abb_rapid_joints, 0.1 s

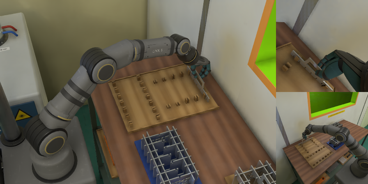R joints -22 45 -8 62 -8 37 23, 659 168 65, 1 0 -100, 100 0 1, 10, tips 13 28 104, 18 51 105, 3 51 105. Torso joints 492. Base. Camera 116 -702 1015, 22 65 -72, 95 -32 0
MoveAbsJ [-21.8,45.4,-7.9,62.2,-8.3,37.0,23.0], vmax, fine, tool0;
g_MoveTo 10.2;
Set_thumb [12.5,28.0,104.1];
Set_index [18.0,51.0,105.2];
Set_middle [3.2,50.6,104.9];
Set_torso [491.9];
Set_base [0.0,0.0,0.0];

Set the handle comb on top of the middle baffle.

g_MoveTo 2.1;
Set_thumb [12.5,31.9,104.1];
Set_index [18.0,46.2,105.2];
Set_middle [3.2,46.8,104.9];
Set_base [0.1,0.0,0.0];
